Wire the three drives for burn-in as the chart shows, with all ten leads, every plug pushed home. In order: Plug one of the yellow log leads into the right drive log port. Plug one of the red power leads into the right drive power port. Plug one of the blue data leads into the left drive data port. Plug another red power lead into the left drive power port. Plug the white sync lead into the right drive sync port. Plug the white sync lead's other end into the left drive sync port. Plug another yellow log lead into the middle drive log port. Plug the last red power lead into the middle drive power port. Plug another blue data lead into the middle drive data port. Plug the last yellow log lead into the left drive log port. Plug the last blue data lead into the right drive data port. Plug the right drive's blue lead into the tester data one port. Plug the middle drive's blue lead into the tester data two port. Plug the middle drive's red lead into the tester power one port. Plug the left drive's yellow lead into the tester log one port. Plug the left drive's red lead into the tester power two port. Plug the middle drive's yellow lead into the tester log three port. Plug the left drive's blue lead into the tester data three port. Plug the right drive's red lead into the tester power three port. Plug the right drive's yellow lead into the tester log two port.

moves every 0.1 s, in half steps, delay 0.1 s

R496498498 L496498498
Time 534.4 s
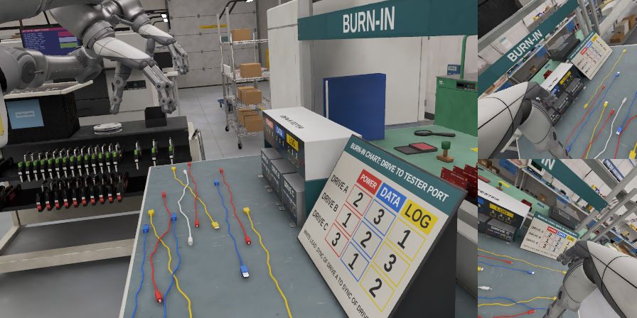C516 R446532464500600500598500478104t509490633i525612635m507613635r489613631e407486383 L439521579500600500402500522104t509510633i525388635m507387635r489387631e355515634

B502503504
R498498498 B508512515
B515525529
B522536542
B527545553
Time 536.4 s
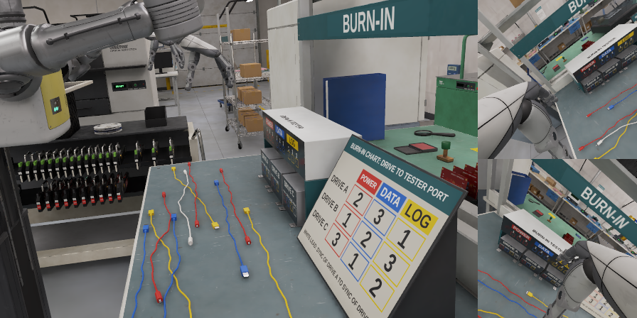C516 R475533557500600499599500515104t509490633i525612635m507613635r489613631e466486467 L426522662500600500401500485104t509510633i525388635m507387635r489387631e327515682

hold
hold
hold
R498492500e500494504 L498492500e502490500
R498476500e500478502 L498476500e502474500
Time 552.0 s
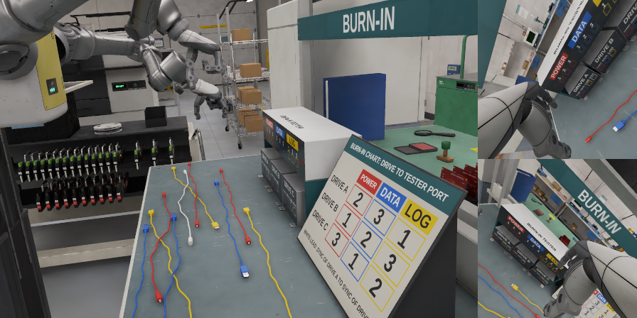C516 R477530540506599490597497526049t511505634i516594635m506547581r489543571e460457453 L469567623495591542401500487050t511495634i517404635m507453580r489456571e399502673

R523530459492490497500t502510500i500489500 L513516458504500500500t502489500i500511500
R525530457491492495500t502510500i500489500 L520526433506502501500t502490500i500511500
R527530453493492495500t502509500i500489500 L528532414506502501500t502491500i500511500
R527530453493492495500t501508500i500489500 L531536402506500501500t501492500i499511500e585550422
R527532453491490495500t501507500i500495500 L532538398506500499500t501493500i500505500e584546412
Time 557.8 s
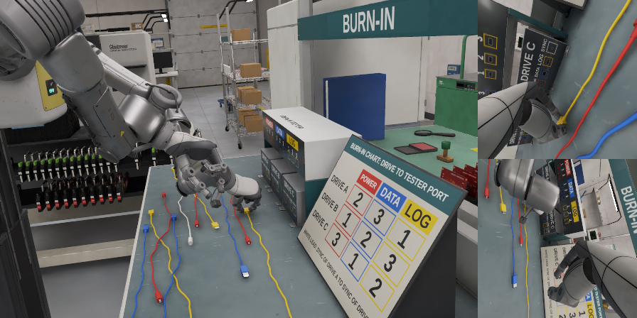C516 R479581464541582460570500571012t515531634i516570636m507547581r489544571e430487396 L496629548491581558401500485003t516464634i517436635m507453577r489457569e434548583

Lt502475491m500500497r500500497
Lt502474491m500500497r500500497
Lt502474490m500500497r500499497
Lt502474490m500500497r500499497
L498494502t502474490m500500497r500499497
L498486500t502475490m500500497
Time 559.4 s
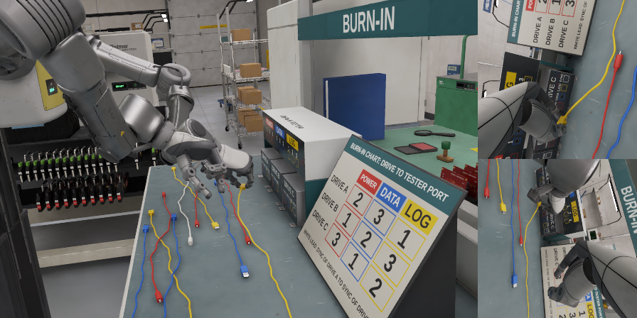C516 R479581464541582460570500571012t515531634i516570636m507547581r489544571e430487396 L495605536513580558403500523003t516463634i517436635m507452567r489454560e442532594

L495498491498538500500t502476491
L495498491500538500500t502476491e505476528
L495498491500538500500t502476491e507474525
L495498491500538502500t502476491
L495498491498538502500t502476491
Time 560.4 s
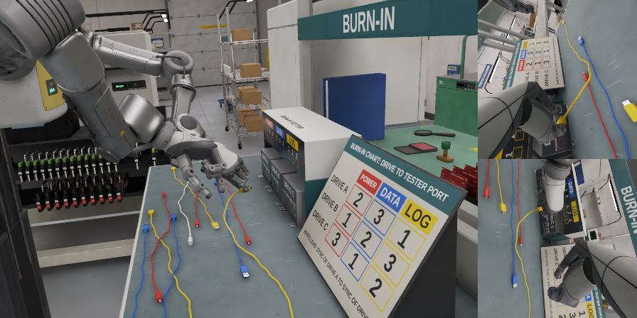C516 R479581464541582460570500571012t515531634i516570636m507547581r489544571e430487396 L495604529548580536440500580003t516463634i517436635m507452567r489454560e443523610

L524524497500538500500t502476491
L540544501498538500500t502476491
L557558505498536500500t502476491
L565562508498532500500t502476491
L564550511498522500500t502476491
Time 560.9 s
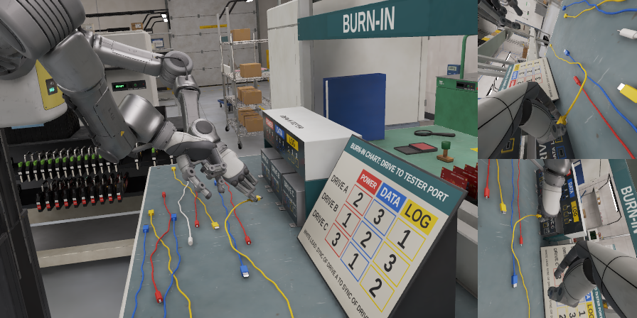C516 R479581464541582460570500571012t515531634i516570636m507547581r489544571e430487396 L505614527557580517473499596003t516463634i517436635m507452567r489454560e441528611

L560530513498514500500t502476491
L548512511t502476491
L535500508t502476491
L517498504t502476491i504524490
Lt501483494i503517494
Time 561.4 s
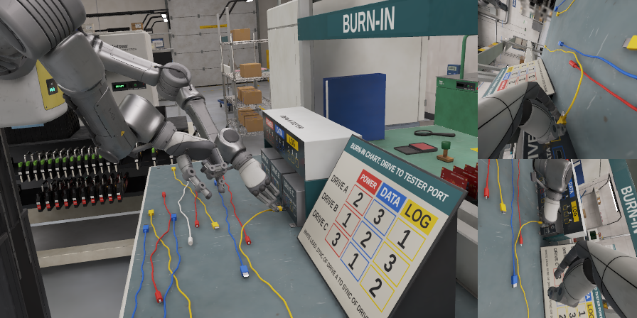C516 R479581464541582460570500571012t515531634i516570636m507547581r489544571e430487396 L517620529558581511482499598003t516463634i517436635m507452567r489454560e440533607

L498498502t500489497i501511497
Lt500489497i499511496
Lt500489497
Lt500489497
L498498502t501488496
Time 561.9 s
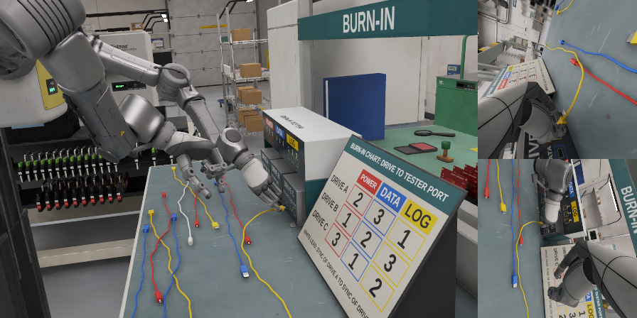C516 R479581464541582460570500571012t515531634i516570636m507547581r489544571e430487396 L518620529558581511482499598004t516464635i517435635m507452567r489454560e440533607

Lt501488496
L498498502t501488496
Lt501488497
Lt501488497
Lt501488497
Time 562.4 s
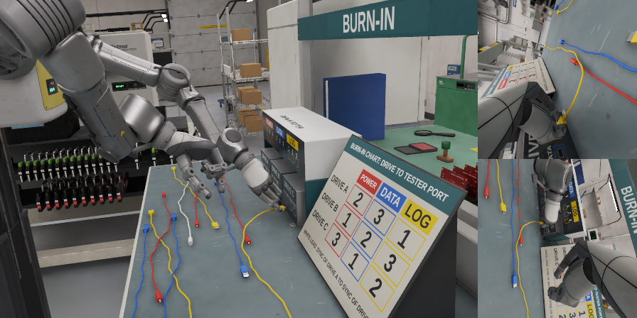C516 R479581464541582460570500571012t515531634i516570636m507547581r489544571e430487396 L518620529558581511482499598004t516464635i517436635m507452567r489454560e440533607

L502496502498502500500t501487496i502512496
L509496505494506499500t501486496i502513496
L511496509494506499500t501486496
L509498509t501485495i502514495
L505496505t501487496
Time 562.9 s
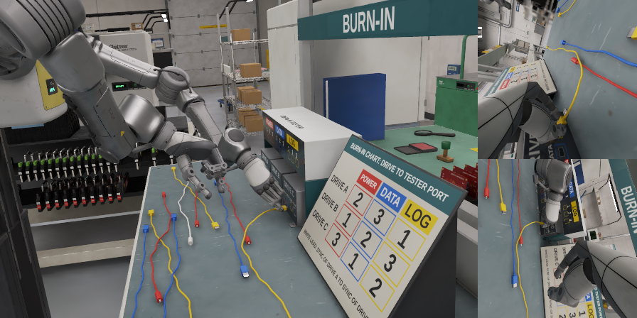C516 R479581464541582460570500571012t515531634i516570636m507547581r489544571e430487396 L521620530558581507485502599004t516463635i517435635m507452567r489454560e438536607

L504498502498500500500t501487496i502514495
L504496502t501487496
L504498502t501486496i502513496
L504496504t501486496
Lt501485495i502514495
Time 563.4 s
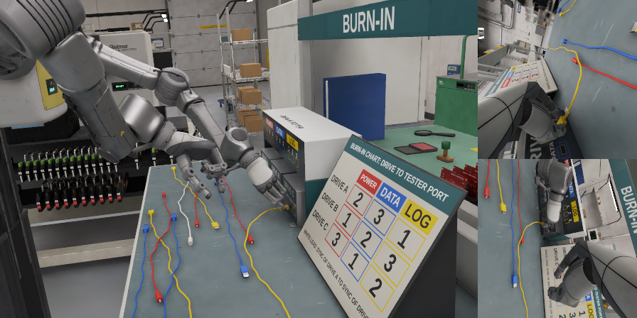C516 R479581464541582460570500571012t515531634i516570636m507547581r489544571e430487396 L522620530558581506485503599004t516463635i518436635m507452567r489454560e438537607

Lt501482494i502518493
Lt502480493i503520492
Lt502477492i503523491
Lt503474490i505525489
Lt503472488i505527487
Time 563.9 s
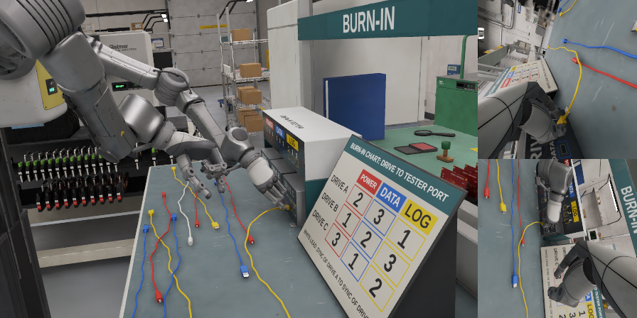C516 R479581464541582460570500571012t515531634i516570636m507547581r489544571e430487396 L522620530558581506485503599003t516463635i517436635m507452567r489454560e438537606

Lt503472488
L502498504t504464483i507534482
L507500505500502498500t504463482i506536481
L511500505498504498500t505463482i506536480
L513500507t505462482
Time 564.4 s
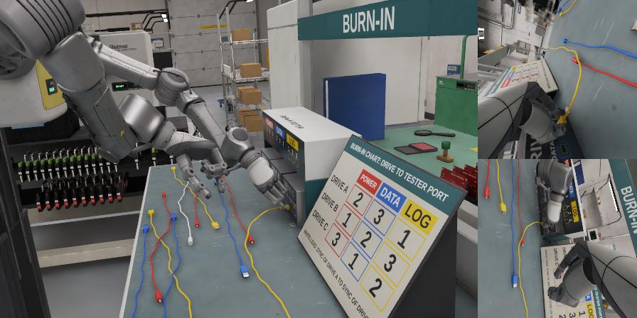C516 R479581464541582460570500571012t515531634i516570636m507547581r489544571e430487396 L523620530558581506486503599002t516462634i518436635m507452567r489454560e438537606

L515500508498502498500t505463482
L519502508498502498500t505463482
L519502506500500500500t505463482
L512502503504496500500t505463482
L506498501504494500500t505462481i507535481
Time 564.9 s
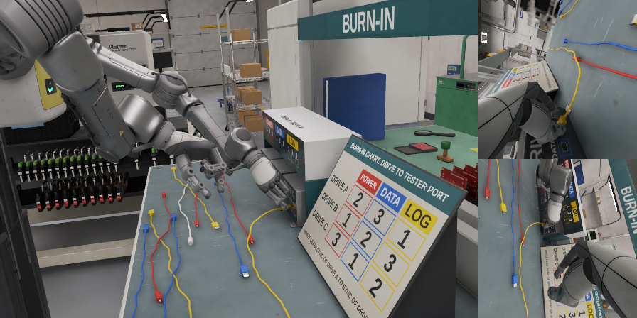C516 R479581464541582460570500571012t515531634i516570636m507547581r489544571e430487396 L524620530558581503488505599002t516462634i518436635m507452567r489454560e437539605

L500498502t505462481
L494496503t505462481
L492496501t505462481
L492496501t505462481
L492496501t504465484i506532484
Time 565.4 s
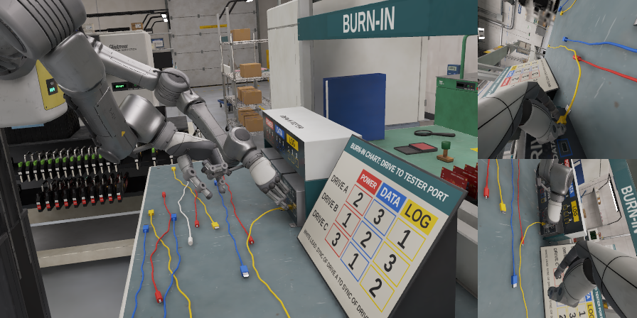C516 R480581464541582460570500571012t515531634i516570636m507547581r489544571e430487396 L524620530558581506485503599002t516462634i517436635m507452567r489454560e438537606

Lt504469486i506529486
Lt504465484i506533484
Lt505462481i507536481
Lt502479493i503519493
Lt500501500i500501500
L490490499i500499500
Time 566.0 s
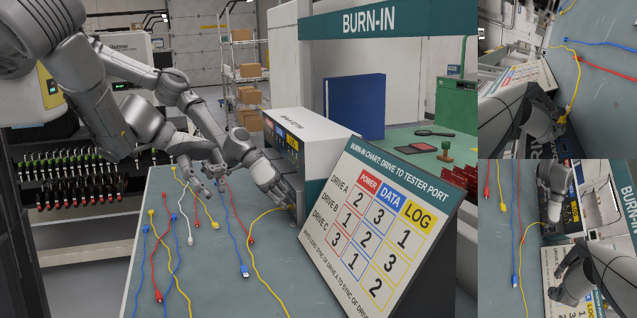C516 R480581464541582460570500571012t515531634i516570636m507547581r489544571e430487396 L524620530558581506485503599003t516463634i517435635m507452567r489454560e438537606

L480476498t500501500
L468460498i500500499
L455450497t500502500i500498500m500500502r500501502
L451450496t499506500i499494500m500503504r500501506
L455458495t499505500m500500506r500503507e516448516
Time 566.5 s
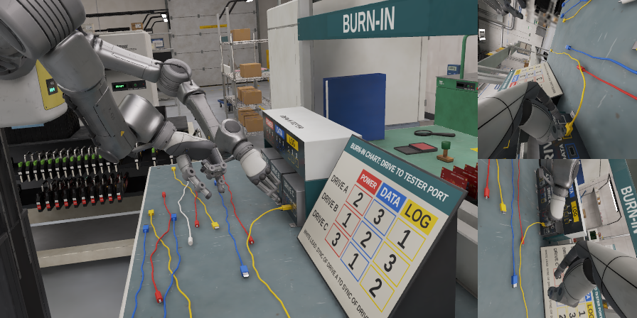C516 R479581464541582460570500571012t515531634i516570636m507547581r489544571e430487396 L517612529559581506485503599006t516465634i517434635m507452568r489454561e440530612

L467472496i499498500m500502506r500502507e513462507
Lm499500507r500501505e506482499
L496496500i500501500r500500504
Lm500499505
Lm500500502
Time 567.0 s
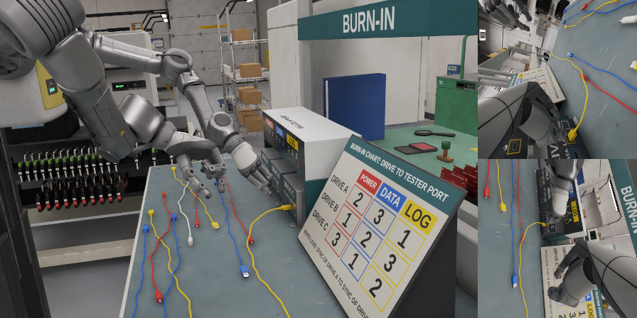C516 R479581464541582460570500571012t515531634i516570636m507547581r489544571e430487396 L512607528558581506485503599011t515469634i516430635m507454578r489457571e442522615

L491490509500498500500t500502500i500498500m500499502
L478480523502494500500
L464468540500490500500
L452456554500488500500
L443448565500486500500
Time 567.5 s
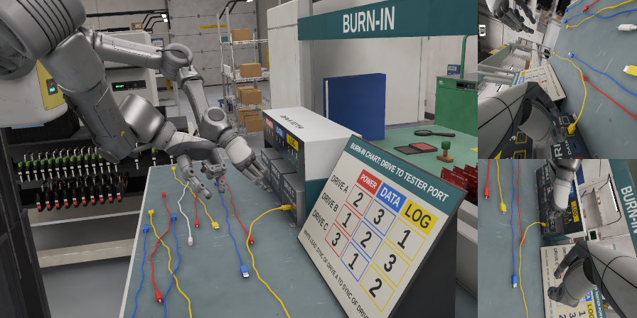C516 R480581464541582460570500571012t515531634i516570636m507547581r489544571e430487396 L507603534558581509480503598014t515471634i516428635m507453580r489457571e442517620

L438444570500484500500
L438446574500484502500
L438448576502482502500
L441454579502482502500
L444462587502480502500e461458563
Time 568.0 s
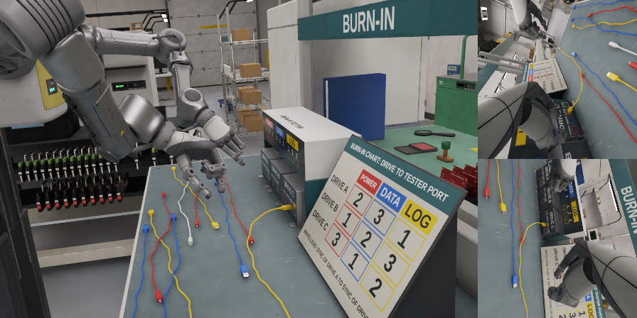C516 R479581464541582460570500571012t515531634i516570636m507547581r489544571e430487396 L491589553556581518466503594015t515471634i516428635m507453580r489457571e436504639

R513500509500502498500 L449472595502478500500e455470562
R539504520500506498500 L453482598502478500500e447480565
R560508529498508498500 L456492602500478502500e443482563
R566508533498508498500 L460496605500478502500
R545512541498514496500 L466494605502478502500
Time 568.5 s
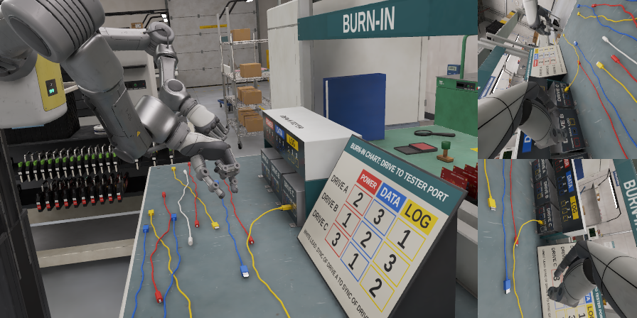C516 R489583468540581458573499568012t515531634i516570636m507547581r489544571e436489400 L478583578551581528449503586015t515471634i516428635m507453580r489457571e422497656

R504524552497524494500 L474496606502476502500
R479534565497530490500e573566588 L480494607502476500500e439484545
R476542573495534491500 L484494607502478500500e440476539
R493552579495534491500 L482494607500478502500e438474535
R513566577495532491500 L480498605500478502500
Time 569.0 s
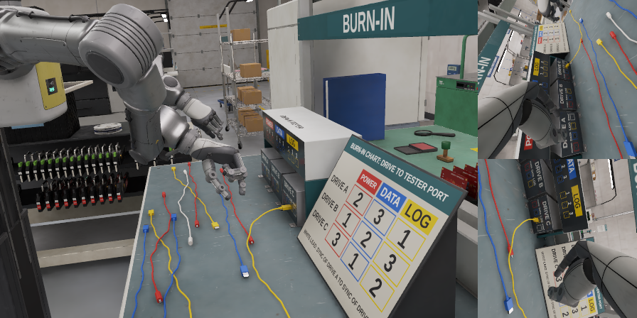C516 R490593485532578446589496546012t515531634i516570636m507547581r489544571e455506425 L472582609543582539431501573015t515471634i516428635m507453580r489457571e400491673

R524574570497526492500 L474494604502478500500
R523580560497520494500e517580597 L467492600502478500500
R518578546497514494500e508568584 L461492597500478502500
R512568537500510496500 L459494595502478502500
R509556525500506498500 L458496587502478500500
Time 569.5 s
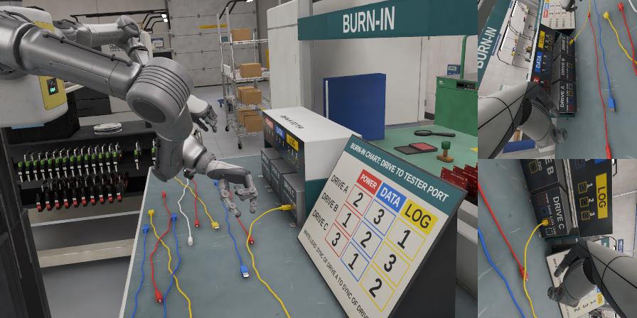C516 R496611498525575439595493531012t515531634i516570636m507547581r489544571e459523445 L465581634534582546419501559015t515471634i516428635m507453580r489457571e384487679

R508542517502504498500 L458494575502482500500
R505528511 L455494560500486500500e451480508
L445494543500488500500
L450496524
L471498507502496502500
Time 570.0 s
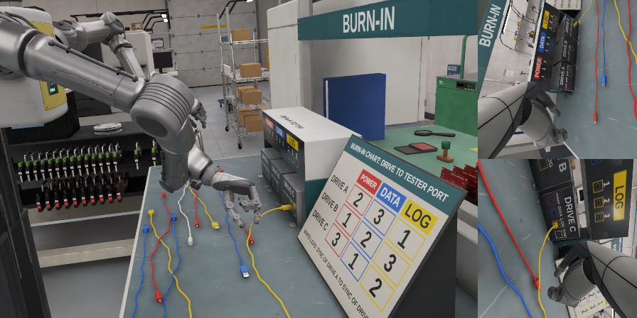C516 R497619502524575438596492528012t515531634i516570636m507547581r489544571e458532453 L452580651528582550412501547015t515471634i516428635m507453580r489457571e368482683

hold
hold
L502498498500500500500
hold
hold
